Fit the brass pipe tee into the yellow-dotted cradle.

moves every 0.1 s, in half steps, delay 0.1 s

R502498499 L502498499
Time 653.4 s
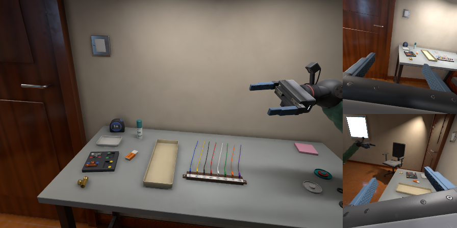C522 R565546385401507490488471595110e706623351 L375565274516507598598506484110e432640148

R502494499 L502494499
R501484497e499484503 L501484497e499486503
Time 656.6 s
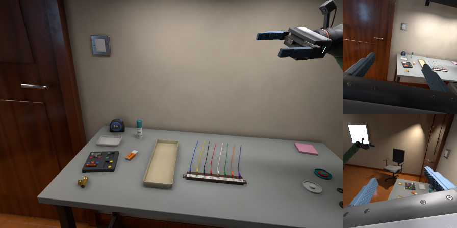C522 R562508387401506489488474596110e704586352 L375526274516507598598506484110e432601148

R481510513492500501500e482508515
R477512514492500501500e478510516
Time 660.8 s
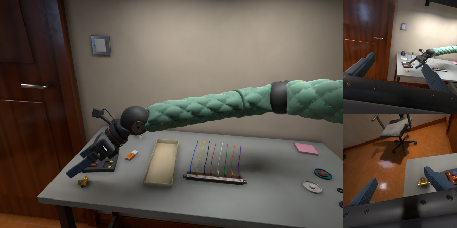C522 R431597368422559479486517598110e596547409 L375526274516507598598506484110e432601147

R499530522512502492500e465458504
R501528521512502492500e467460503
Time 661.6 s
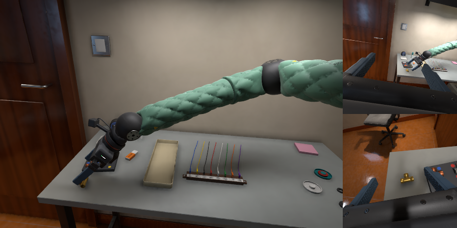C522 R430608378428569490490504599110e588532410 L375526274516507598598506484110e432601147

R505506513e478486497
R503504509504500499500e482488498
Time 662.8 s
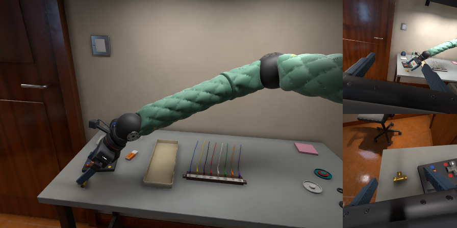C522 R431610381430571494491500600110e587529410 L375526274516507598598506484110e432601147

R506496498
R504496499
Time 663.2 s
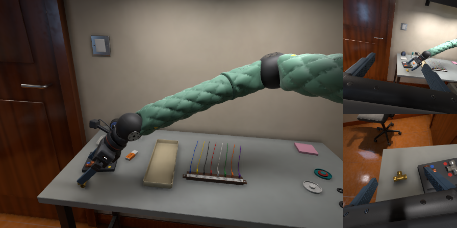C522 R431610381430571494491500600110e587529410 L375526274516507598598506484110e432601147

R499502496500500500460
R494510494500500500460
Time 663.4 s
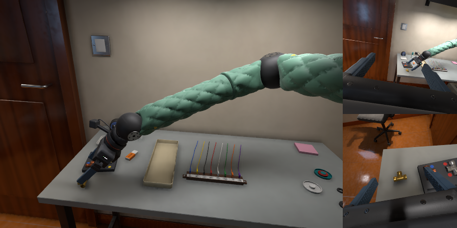C522 R431610381430571494491500600089e587529410 L375526274516507598598506484110e432601147

R491518493500500500475
R489524493
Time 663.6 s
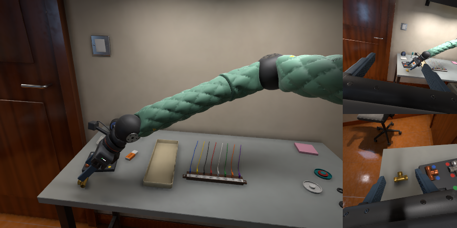C522 R430613380430571493491500600064e585531410 L375526274516507598598506484110e432601147

R490528495
R492528494501500502500e478522491
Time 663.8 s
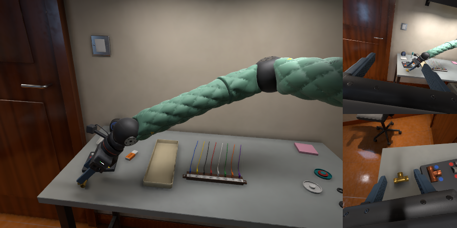C522 R428616379430571493491500600064e584533409 L374526274516507598598506484110e432601147

R497524497e480518492
R502516499e485512494
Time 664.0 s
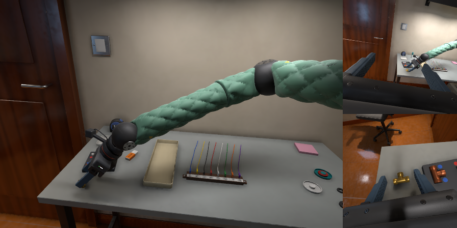C522 R428618379430571494491500600064e583535409 L374526274516507598598506484110e432601147

R504508499
hold
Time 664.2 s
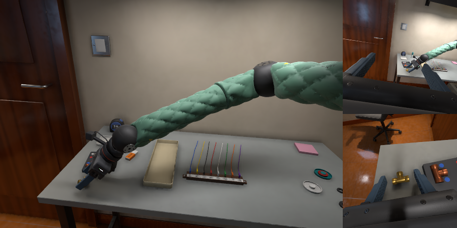C522 R428620379429571494491500600064e583536408 L375526274516507598598506484110e432601147

hold
R502498499500500500460
R502498499498500501460
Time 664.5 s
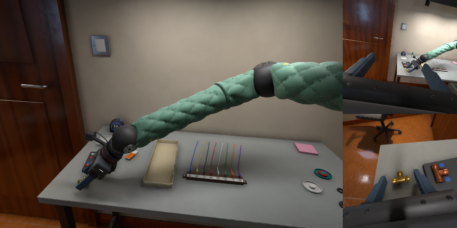C522 R428620379429571494491500600064e582536408 L375526274516507598598506484110e432601147

R504496499498500501460
R504496499500500500460
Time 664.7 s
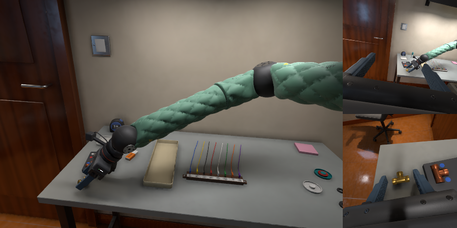C522 R428620379429570493491500600040e583536408 L375526274516507598598506484110e432601147

R504496499500500500490
R502490499500502500490
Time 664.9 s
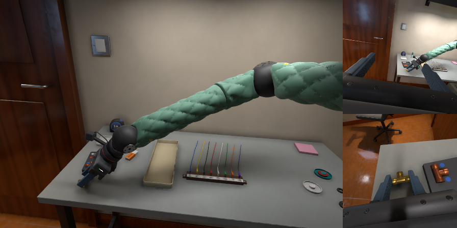C522 R428620379429571493491500600039e583536408 L375526274516507598598506484110e432601147

R502482499500502500490
R504476499500508500500
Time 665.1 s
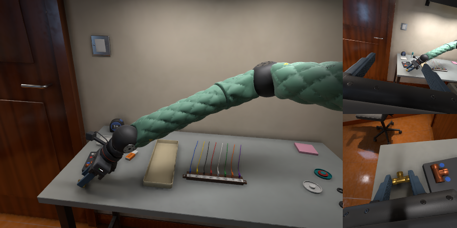C522 R428620379429571494491500600039e583536408 L375526274516507598598506484110e432601147

R505474502500520500500
R504476505500530500500
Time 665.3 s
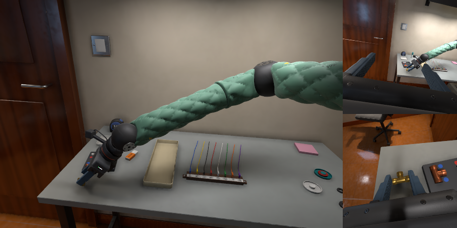C522 R428617379430571496495500600039e584537409 L374526274516507598598506484110e432601147

R504480505501536502500
R505482507501538502500e490540489
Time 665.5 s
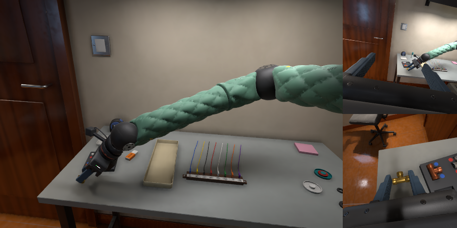C522 R428615380430571502504501600039e585540408 L375526274516507598598506484110e432601147

R505484507501538502500
R505484507502538499500
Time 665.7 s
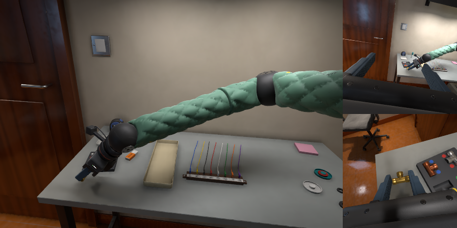C522 R428613381431571515521501598039e585545407 L375526274516507598598506484110e432601147

R507488508500538500500
R508488510500540500500e472524486
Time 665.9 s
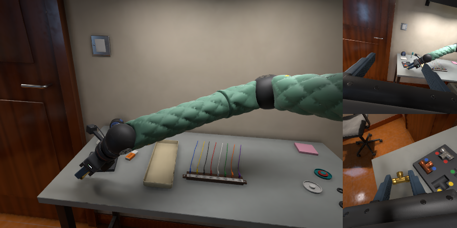C522 R429612381434571524534500594039e583549406 L375526274516507598598506484110e432601147

R508488510500540500500
R507488508502540499500
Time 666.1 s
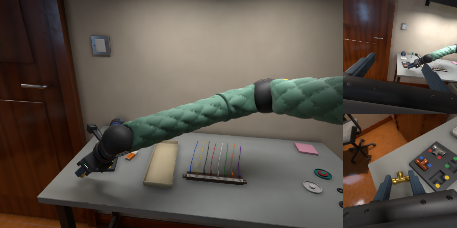C522 R429611383438571533548501588039e581550405 L375526274516507598598506484110e432601147

R510490509502538499500
R508490512500538500500
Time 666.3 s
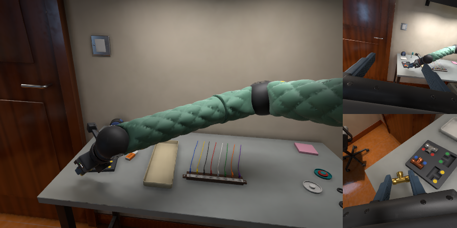C522 R430611384443571542560500580039e578553403 L375526274516507598598506484110e432601147

R508490512500538500500e458512483
R510492509500538500500e456510482
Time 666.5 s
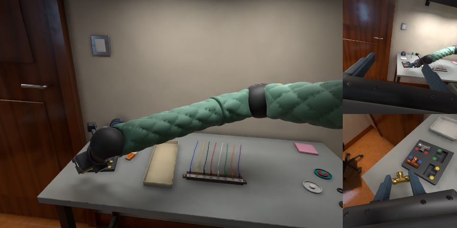C522 R430610385450571549570501571039e575554402 L375526274516507598598506484110e432601147

R510490509500538500500
R510492509500540500500
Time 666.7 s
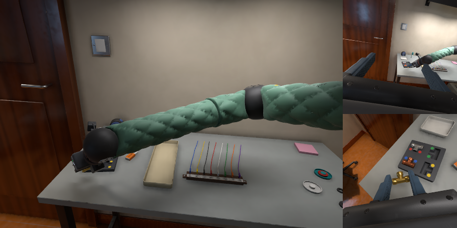C522 R431609386457571556579501561039e572555400 L375526274516507598598506484110e432601147

R510492511502540499500
R510492509502538499500e449494482
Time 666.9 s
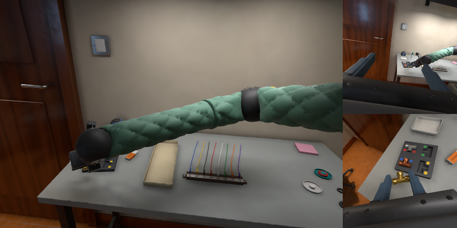C522 R432609387465571561587501549039e568556399 L375526274516507598598506484110e432601147

R510492511500538500500e445462489
R510492511500538500500e440442491
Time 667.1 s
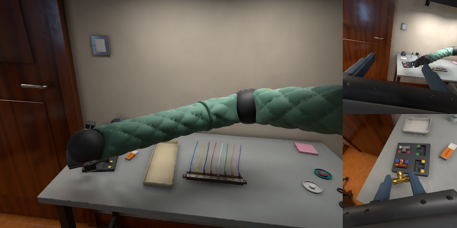C522 R433608388472571565592500539039e565555398 L375526274516507598598506484110e432601147

R510492511500538500500e439438489
R511492509499538498500e440442485
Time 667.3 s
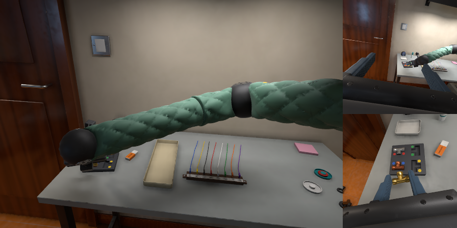C522 R434608390484571569598501522039e558545397 L375526274516507598598506484110e432601147

R512492511499538498500e445456481
R512494511500540500500e446462479
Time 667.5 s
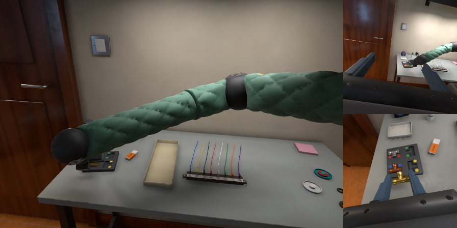C522 R434608391492571570599500512039e555542397 L374526274516507598598506484110e432601147

R511496509498540501500e447472476
R510494509498538501500e458490476
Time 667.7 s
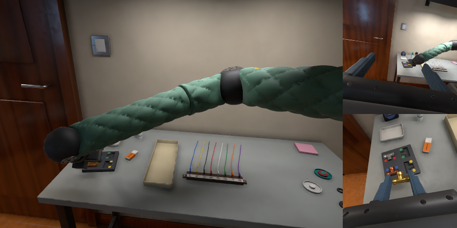C522 R436607392504571571600500493039e548536394 L375526274516507598598506484110e432601147

R510496509500538500500e457488475
R512496511500538500500e450486473
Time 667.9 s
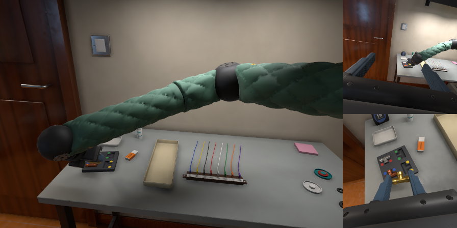C522 R436607393514571569598500480039e545535393 L374526274516507598598506484110e432601147

R510492509500538500500e448476472
R511496509500538500500e450472471
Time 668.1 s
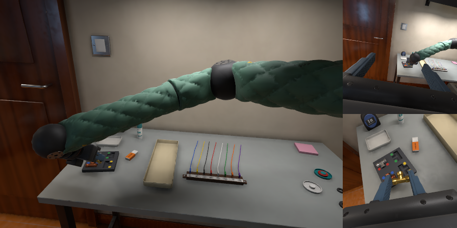C522 R437607394524571566594500466039e541531391 L375526274516507598598506484110e432601147

R510494509500538500500e446464468
R511496509500538500500e448468467
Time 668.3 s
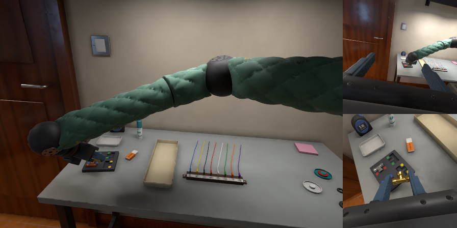C522 R438607395531571564590500456039e539529390 L375526274516507598598506484110e432601147

R511496509500540500500e450470465
R511498509498538501500e457488468
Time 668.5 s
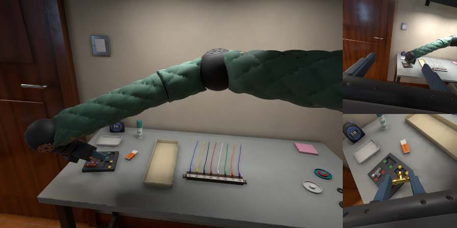C522 R439607396542571557581500441039e533523386 L375526274516507598598506484110e431601147

R510496509498538501500e459492468
R511500509500538500500e459508468
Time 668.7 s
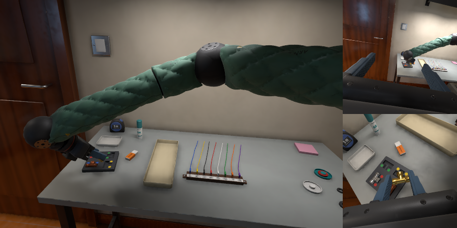C522 R440607398549571550571500430039e530521384 L374526274516507598598506484110e432601147

R509496507500538500500e464510468
R509500507500538500500e463510466
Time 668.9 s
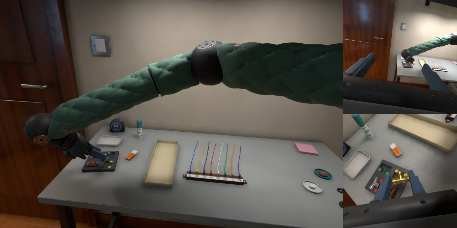C522 R441607399556571543561500421039e528521382 L375526274516507598598506484110e432601147

R509498507500538500500e468518469
R509500507500538500500e468524469
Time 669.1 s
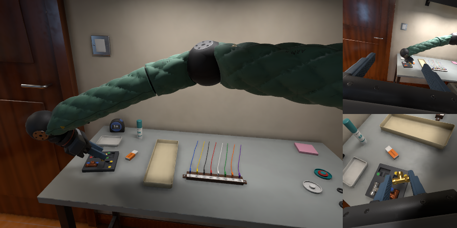C522 R441608399562571534549500413039e526520380 L375526274516507598598506484110e432601147

R510502509500538500500e467522467
R509504507500536500500e467524467
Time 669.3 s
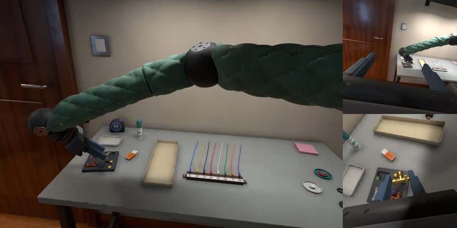C522 R442608400566571525536499407039e524521378 L375526274516507598598506484110e432601147

R509506507500534500500e478540472
R508510506501530502500e479544476
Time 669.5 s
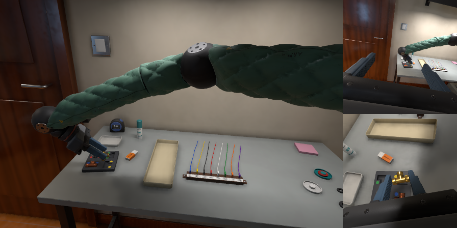C522 R442609401569571516523499403039e523523377 L375526274516507598598506484110e432601147

R510514505500524500500e478546474
R507516502500516500500
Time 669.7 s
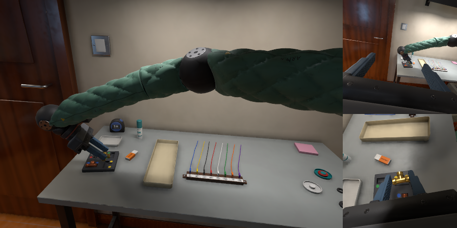C522 R443610402570571509513500401039e522526377 L375526274516507598598506484110e432601147

R504518501
R504512499
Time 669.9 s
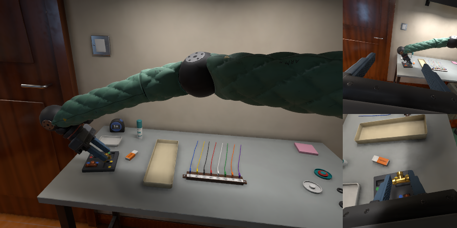C522 R443612402570571505508499400039e522527376 L375526274516507598598506484110e432601147

hold
hold
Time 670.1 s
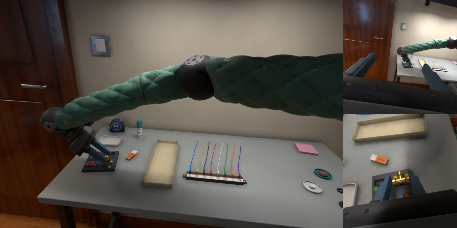C522 R443614402570571505508499400039e522529376 L374526274516507598598506484110e432601147

hold
R504500499
R502504499
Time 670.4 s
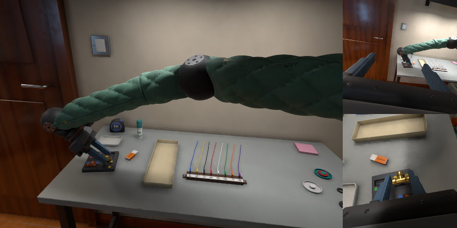C522 R443614402570571505508499400039e522529376 L375526274516507598598506484110e432601147

R502506499
R502506499502500499500
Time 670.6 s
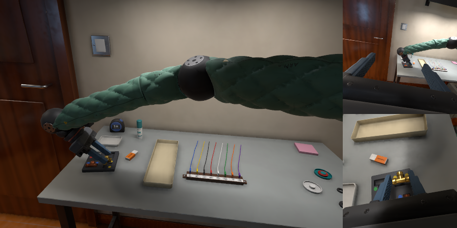C522 R443615402570571505508499400039e522530375 L375526274516507598598506484110e432601147

R504508499
R504508499
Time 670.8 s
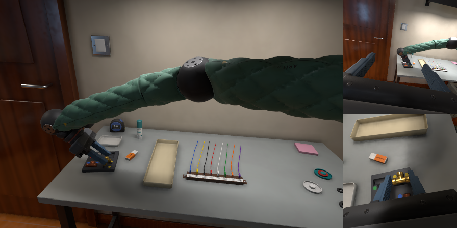C522 R443616402571571506508500400039e521530375 L375526274516507598598506484110e432601147

R504508501
R504508499
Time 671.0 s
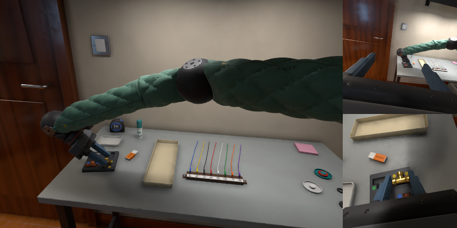C522 R443617402571571506508500400039e521531374 L375526274516507598598506484110e432601147

R506508498
R504506499
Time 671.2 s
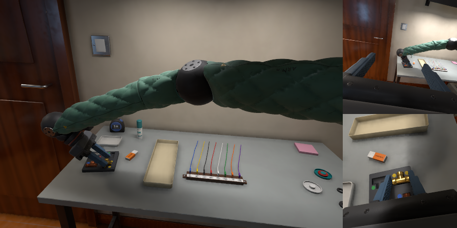C522 R443618402571571506508500400039e521532374 L375526274516507598598506484110e432601147

R504504501
hold
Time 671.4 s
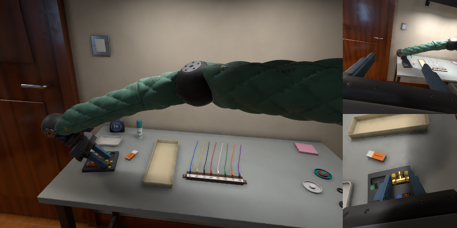C522 R443619402571571506508500400039e520533373 L375526274516507598598506484110e432601147

hold
hold
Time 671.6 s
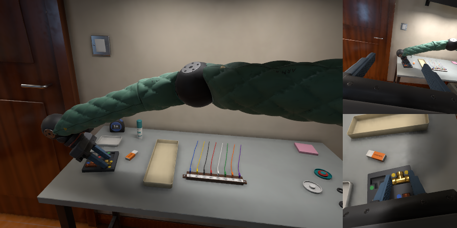C522 R443619402571570506508500400039e520533373 L375526274516507598598506484110e432601147

R504498499500500500513
hold
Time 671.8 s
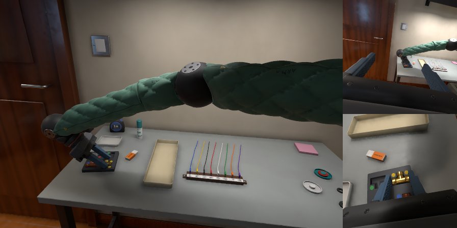C522 R443619402571570506508500400041e520533373 L375526274516507598598506484110e432601147

hold
hold
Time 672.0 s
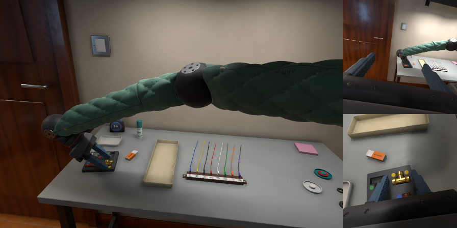C522 R443620402571570506508500400052e520533373 L374526274516507598598506484110e432601147

R504494499
R506486498
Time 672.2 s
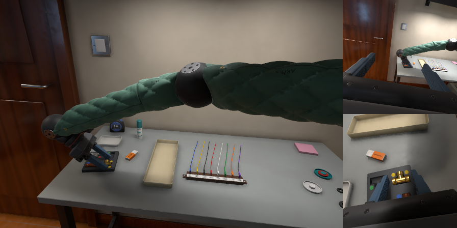C522 R443619402571570506508500400052e520533373 L375526274516507598598506484110e432601147

R506474498
R508454497500496500500
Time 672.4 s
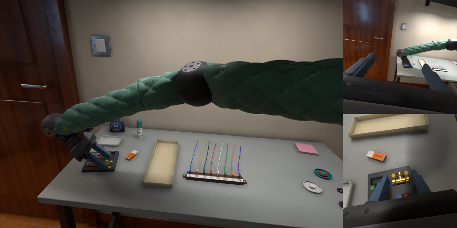C522 R443617402571570506508500400052e521531374 L375526274516507598598506484110e432601147

R513436495500488500500
R520422491501482502500e505426515
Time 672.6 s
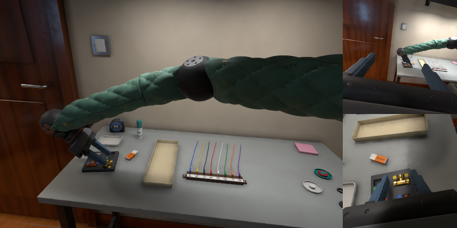C522 R444611402571570509512500401052e523526377 L374526274516507598598506484110e432601147

R525424487500478500500e508420512
R527434486500480500500e512438511
